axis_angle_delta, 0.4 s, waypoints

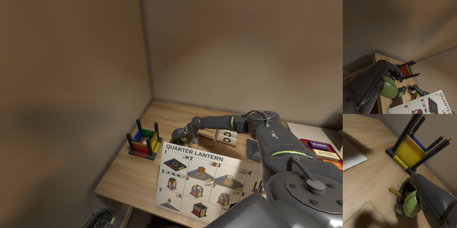R 502 -289 -4, 0 1 -100, 56 83 1, 2, tips 17 33 106, 18 58 108, 6 43 74, -10 40 66, -22 39 60. L 272 99 151, 42 -90 8, -88 -39 26, 26, tips 15 -27 124, 21 -67 125, 4 -67 126, -12 -68 122, -27 -70 109. Base. Camera 95 -39 678, 67 -34 -66, -45 -89 0

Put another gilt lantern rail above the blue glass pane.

right position: 0.1 -0.1 2.5; gripper: 0.0; thumb: 0.1 0.5 -0.2; index: 0.1 -0.5 -0.2; middle: 0.0 0.0 -0.5; ring: 0.0 0.0 -0.5; little: 0.1 0.0 -0.5
left position: 0.0 0.0 0.0; gripper: 2.5; thumb: 0.0 0.0 0.0; index: 0.0 0.0 0.0; middle: 0.0 0.0 0.0; ring: 0.0 0.1 0.0; little: 0.0 0.0 0.0
base: 0.0 0.0 0.0
